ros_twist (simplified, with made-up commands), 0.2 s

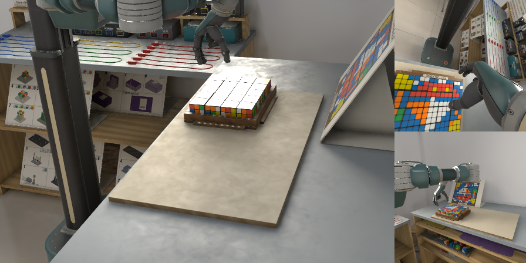R 426 6 130, 22 -9 -97, -90 36 -24, 80, tips 15 -1 125, 24 94 125, 6 94 125, -10 40 66, -22 39 60. Base. Camera 942 -1360 657, -35 82 -46, 93 36 -6

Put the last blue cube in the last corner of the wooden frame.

twist: {linear: {x: -0.011, y: -0.089, z: 0.062}, angular: {x: 0.07, y: 0.12, z: -1.15}}
gripper: {position: 0.080}
thumb: {thumb_x: 0.000, thumb_y: 0.000, thumb_z: 0.000}
index: {index_x: 0.000, index_y: 0.000, index_z: 0.000}
middle: {middle_x: 0.000, middle_y: 0.000, middle_z: 0.000}
ring: {ring_x: 0.000, ring_y: 0.000, ring_z: 0.000}
little: {little_x: 0.000, little_y: 0.000, little_z: 0.000}
cmd_vel: {linear: {x: 0.000, y: 0.000}, angular: {z: 0.00}}
